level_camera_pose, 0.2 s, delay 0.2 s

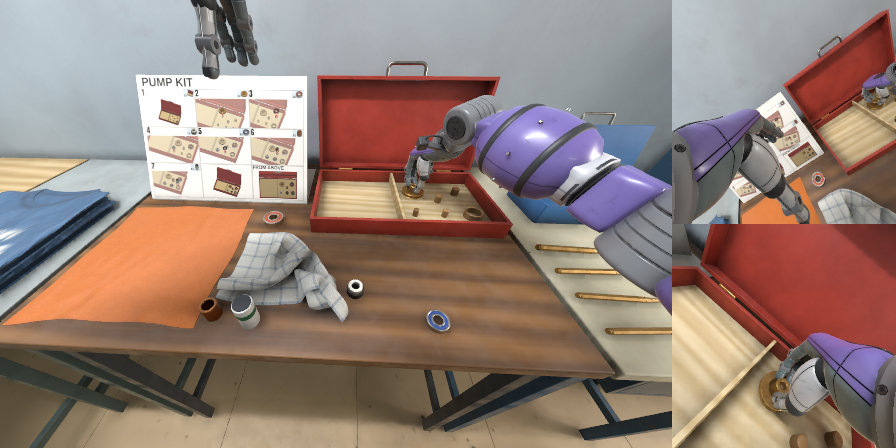R 211 320 518, 0 100 0, -13 0 99, 18, tips 16 31 124, 24 64 125, 6 64 124, -10 43 56. L -127 30 340, 0 100 0, -5 0 -100, 96, tips 15 12 123, 21 -106 124, 4 -106 125, -13 -107 122. Base. Head 3 41. Camera 1153, 0 66 75, 100 0 0
R553580380500600500487500599018t500500500i500500500m500500500r500500500 L468507335500600500495500400096t500500500i500500500m500500500r500500500 B500500500 E500500

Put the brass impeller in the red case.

R553580380500600500487500599034t499490501i500508501m500506500r500497506
